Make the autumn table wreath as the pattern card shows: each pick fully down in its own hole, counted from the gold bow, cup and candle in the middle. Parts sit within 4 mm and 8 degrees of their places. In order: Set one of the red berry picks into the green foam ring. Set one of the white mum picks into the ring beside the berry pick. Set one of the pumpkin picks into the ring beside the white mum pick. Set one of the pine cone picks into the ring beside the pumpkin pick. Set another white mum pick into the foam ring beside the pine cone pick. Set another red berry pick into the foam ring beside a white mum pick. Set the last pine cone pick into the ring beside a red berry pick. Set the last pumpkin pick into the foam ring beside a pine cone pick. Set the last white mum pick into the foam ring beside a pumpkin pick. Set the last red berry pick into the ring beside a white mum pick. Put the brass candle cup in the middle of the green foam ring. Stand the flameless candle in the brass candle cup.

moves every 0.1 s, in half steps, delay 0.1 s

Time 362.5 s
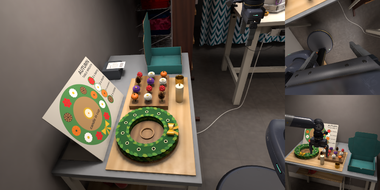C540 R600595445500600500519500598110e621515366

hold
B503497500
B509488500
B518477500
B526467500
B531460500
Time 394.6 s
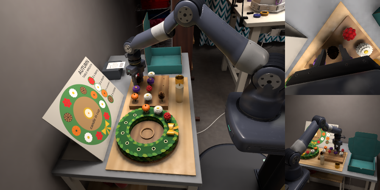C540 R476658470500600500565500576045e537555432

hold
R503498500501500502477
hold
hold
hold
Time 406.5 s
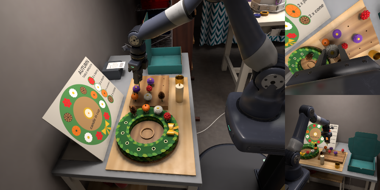C540 R476633437487599506539499592039e551531408

R463500401498478501500
R463500401500476500500
R463502401500476500500
R465508407498478501500
R469512417498480501500
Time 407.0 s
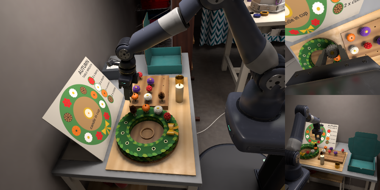C540 R466634410487599503518499598039e545534398

R477520436498482501500
R486526457500486500500
R494528479500492500500
R501522494
R503510500
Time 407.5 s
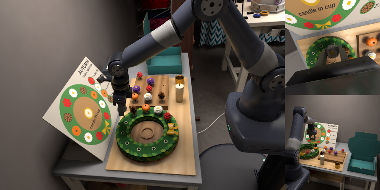C540 R460640397486599501505499600039e540538394

hold
R501498502
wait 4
R503498503
hold
hold
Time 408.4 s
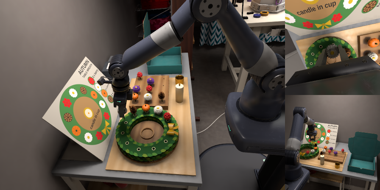C540 R461641397486599501506500600039e540538394

hold
R503508500
R506518501
R506524501
R503528500
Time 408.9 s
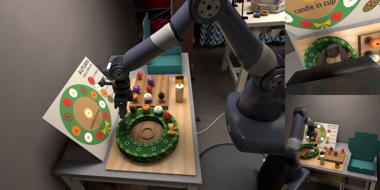C540 R461645397486599501506500600039e539539394

R503532500
R503534500
R503530500
R503526500
R503518500
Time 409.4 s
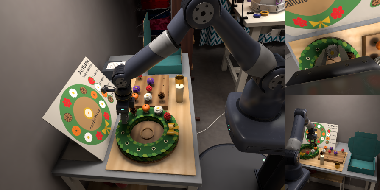C540 R461654397486599501506499600039e535543394

R503510500
R503504500
hold
hold
R503500500500500500510
hold
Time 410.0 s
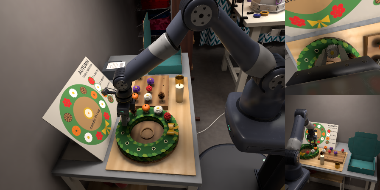C540 R461655397486599501506499600039e534544394

hold
R501498502
R501490502
R501474502
R502452506499498498500
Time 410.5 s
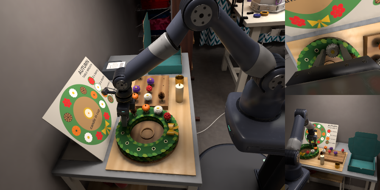C540 R461653397486599501506499600049e535543394

R504432517499496498500
R509434542499494498505
R516452577499494496500
R521476599501492494500
R522490606501492494500
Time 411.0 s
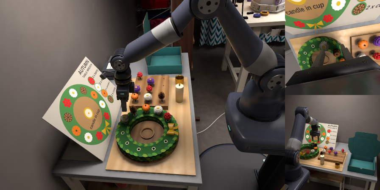C540 R464640412489599500500500600054e541537401

R522494609499492496500
R520498607500492497500
R522500606502492496500
R522498606501492494500
R522498606501492494500
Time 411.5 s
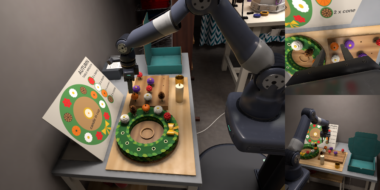C540 R469639441493600499492500600054e542540415

R522500606502492496500
R522500606502492496500
R521500604502492496500
R521502602502492496500
R521504599502492496500
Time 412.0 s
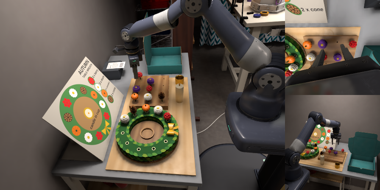C540 R475639470497600499484500599054e542547429

R517508584502492496500
R514512568502494496500
R509514546502496499500
R505516522
R504512507
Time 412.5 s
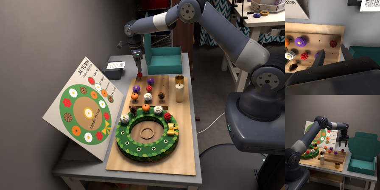C540 R478643486500600500479500598054e541555438

R503506500500500500500
hold
hold
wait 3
R502498496
hold
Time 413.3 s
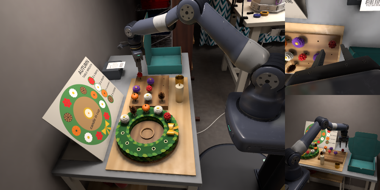C540 R478644486500600500479500598054e541556438

R502498499
hold
hold
R503512500
R503526500
R503538500
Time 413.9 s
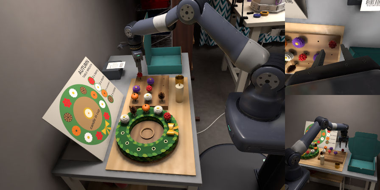C540 R478646486500600500479500598054e540557439

R503544500
R503542500
R503534500500500500492
R502522499
R502512499
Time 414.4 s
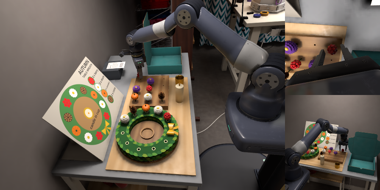C540 R478657486500600500479500598046e538562440

hold
hold
hold
R502498499500500500477
hold
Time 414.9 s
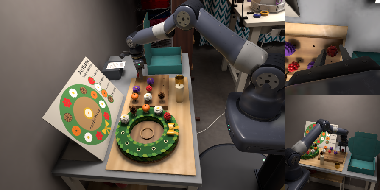C540 R478658486500600500479500598042e538562440

hold
hold
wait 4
R503482500
R502462499
R500434497501498502500
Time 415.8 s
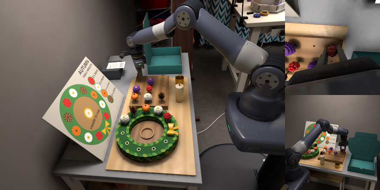C540 R478655486500600500479500598032e539560440

R500416490500496500500
R496412467500494500500
R489426439500494500500
R485452412500494500500
R483478400500494500500
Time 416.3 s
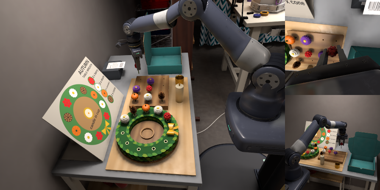C540 R476636477500600500475500597032e542548431

R484494395500492500500
R484498395499492498500
R482498393500494500500
R482498393498494501500
R482496393498494501500
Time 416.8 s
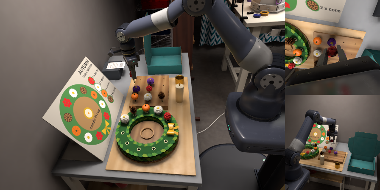C540 R471634448500600501469499595032e541541416

R482498396500494500500
R482498396500492500500
R482500393498492501500
R482498393498494501500
R482498393500494500500
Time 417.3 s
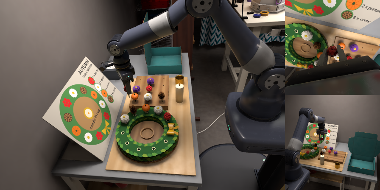C540 R465635419500600500463499593032e540539403

R482498396499492498500
R482500396499492498500
R483504400498494501500
R486508410498494501500
R490520434498494501500
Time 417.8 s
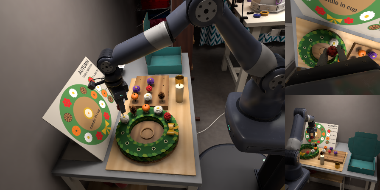C540 R460635391500600500457500590032e536542390

R494532458
R499532480500498500500
R501522494
R503510500
hold
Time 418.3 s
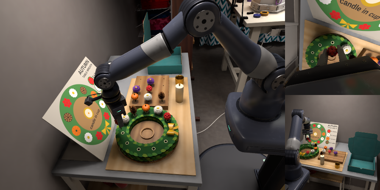C540 R458642382500600500455500589032e533545387

hold
R501498502
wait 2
R503498503
hold
R503498503
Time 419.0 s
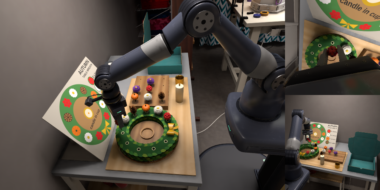C540 R459642383500600500455500589032e533545387

hold
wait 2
R503506500
R503516500
R503524500
R503526500
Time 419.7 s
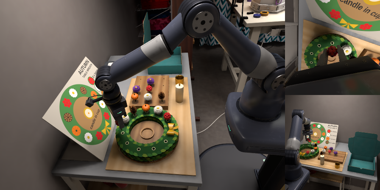C540 R459645383500600500455500589032e532547387

R503528500
R503528500
R503528500
R503526500
R503516500
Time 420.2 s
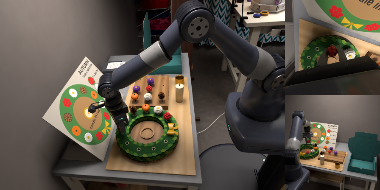C540 R459653383500600500455500589032e529550387

R501508502
R501502502
hold
hold
R503498500498500501510
hold
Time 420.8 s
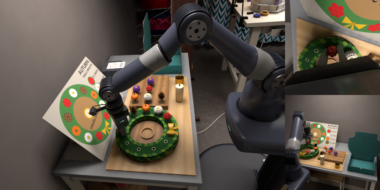C540 R459655383500600500455500589032e529551387

hold
hold
R501492502
R501480502
R503458503
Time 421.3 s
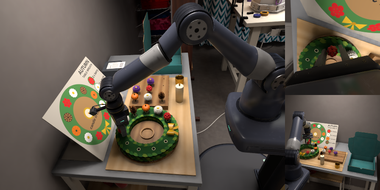C540 R459654383500600500455500589042e530550387

R507436505
R522432521500500500511
R545450546
R562470566
R568484574
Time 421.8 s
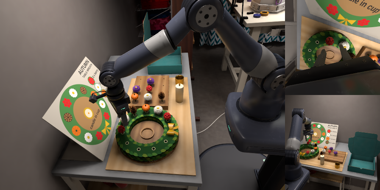C540 R465641389500600500455500589053e539538391

R569492572
R571496574
R571496574
R568498571
R569498572
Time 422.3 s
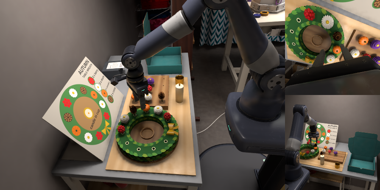C540 R484639409500600500455500589053e551529400

R569500572
R566502568
R561504562
R550508552
R540512542
